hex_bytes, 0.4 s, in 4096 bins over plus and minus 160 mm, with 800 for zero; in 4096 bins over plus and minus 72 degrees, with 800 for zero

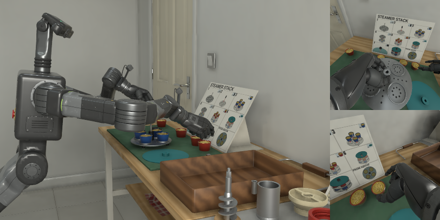R 157 352 1446, 25 72 64, 93 0 -37, 44, tips 15 6 124, 15 87 125, 6 43 74, -10 40 66, -22 39 59. L -68 267 1588, 50 76 -41, -62 -1 -78, 7, tips 16 -32 124, 17 -63 125, 6 -45 62, -10 -43 56, -22 -42 51. Base. Camera 443, 0 17 99, 100 0 0

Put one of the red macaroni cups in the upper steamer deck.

8008008008008008008AB8008008008008008008008008008008008008008008007BE80384E800800800FFF800800800800800800800800800800800800800800800800800800
